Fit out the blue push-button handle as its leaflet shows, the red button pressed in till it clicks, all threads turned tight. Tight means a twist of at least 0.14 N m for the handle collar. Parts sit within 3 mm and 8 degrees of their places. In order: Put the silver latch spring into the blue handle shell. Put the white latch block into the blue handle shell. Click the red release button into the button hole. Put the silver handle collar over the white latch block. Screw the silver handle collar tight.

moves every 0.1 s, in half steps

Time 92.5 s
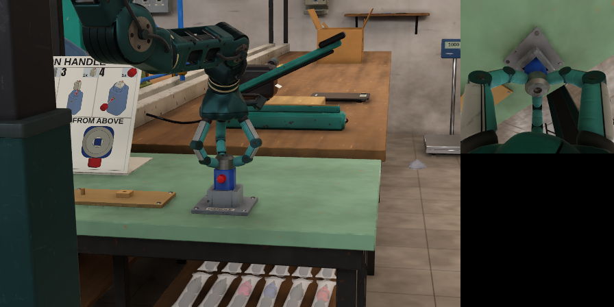C512 R495581603500600491509491401034t500474636i521512635m478513636e457514539

R500500500500540498500t500507496i490492493m511493493
R500500500500542500500i490493494m511493493
R500500500500542500500i491493494m510493493
R500500500500540500500i491493494m510493493
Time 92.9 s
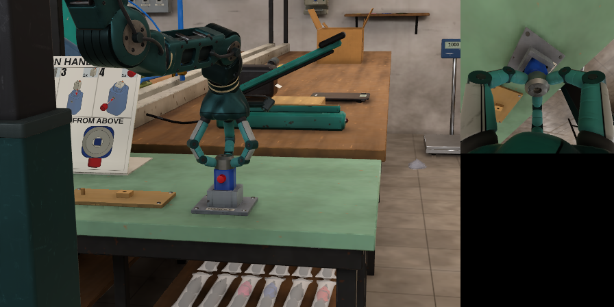C512 R495581602498600491481491402034t500474636i521512635m478513636e454515537

R500500502500540500500i491493494m510493493
R500500502498532500500i491493494m511492493
R498500502498518498500i491493494m511492493
R498500500i491493494m511492493
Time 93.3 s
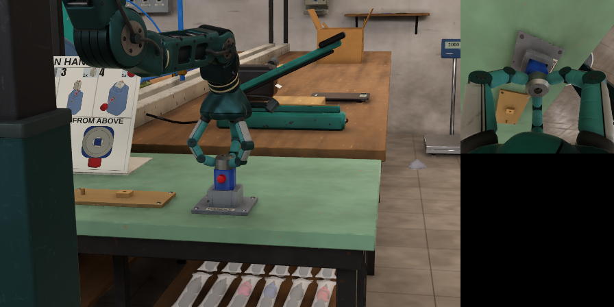C512 R495581603497600491465491407034t500475635i522512635m478513636e453516537

R500500500500502500500t500506497i490492494m511492493
Ri490492494m511492493
Ri490492494m511492493
Ri490492494m511492493
Ri490492494m511492493
Ri490492494m511492493
Rt500503499i495496498m506496497
Rt500501500i499500500m501500500
Rt500499500i501500500m499500500
Rt500498500i501501500m499501500
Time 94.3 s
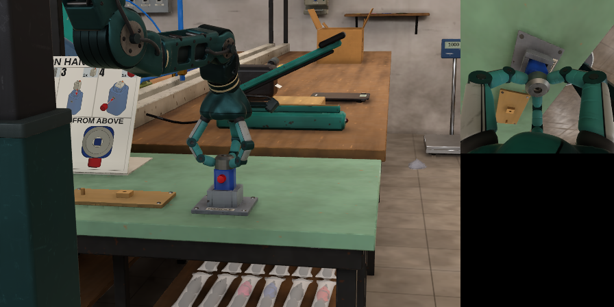C512 R495581603497600492465491407036t500474636i523513636m477513637e453516537

Rt500497499i501501499m498501499
Rt500497499i502501499m498501499
Rt500497500i503502500m497502500
Ri502501500m498501500
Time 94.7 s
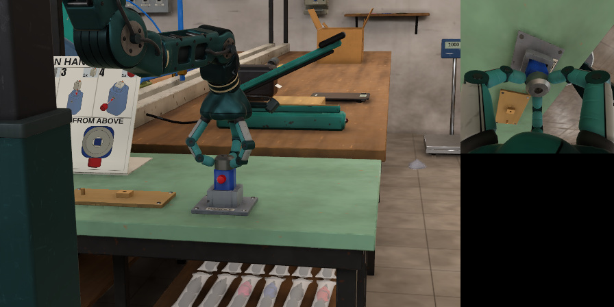C512 R495581603497600491464491407042t500471635i525514635m475515636e453516537

hold
Rt500499501i501500501
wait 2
R498478498t500495505i505503506m495503506
R497452494t500496504
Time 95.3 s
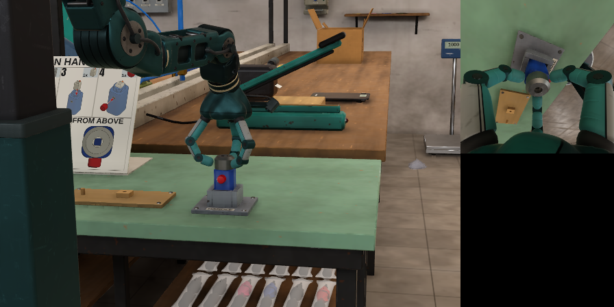C512 R495580603496600491464491407047t500468637i528516638m473516637e453516537

R495430472i504502504
R490424447
R485428434
R484440438
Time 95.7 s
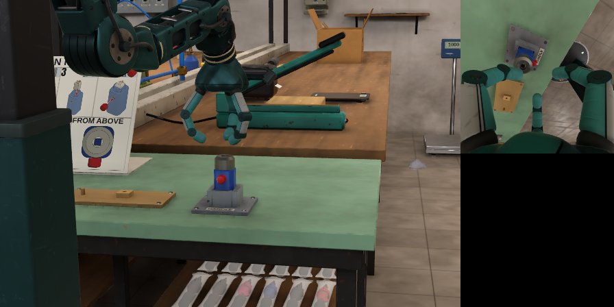C512 R493565594497600492464492407055t500465640i531518642m469518642e450519530

R489458451
R494474469
R499488486
hold
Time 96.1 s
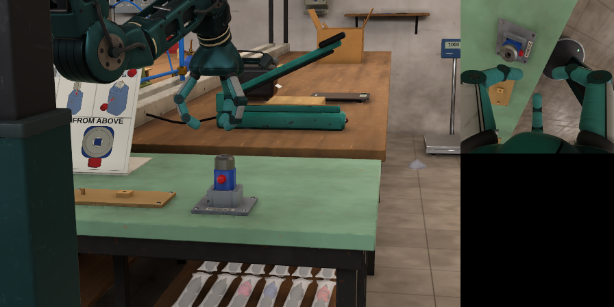C512 R491559587497600492464491407055t500465640i531518642m469518642e447520526

R500500500
hold
hold
hold
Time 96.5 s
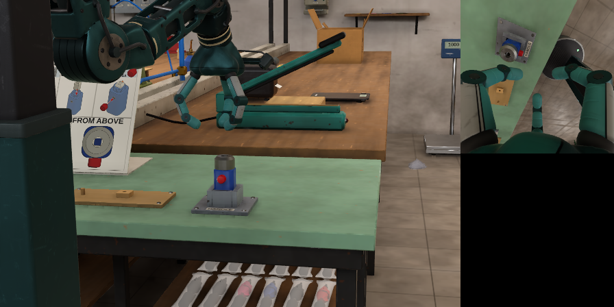C512 R491559587497600491464491407055t500465640i531518642m469518642e448520526

hold
hold
hold
hold
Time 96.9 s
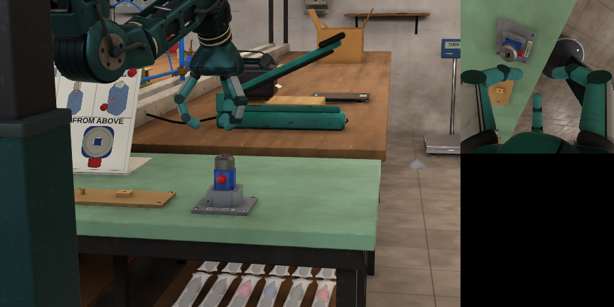C512 R491559587496600491464491407055t500465640i531518642m469518642e448520526

done
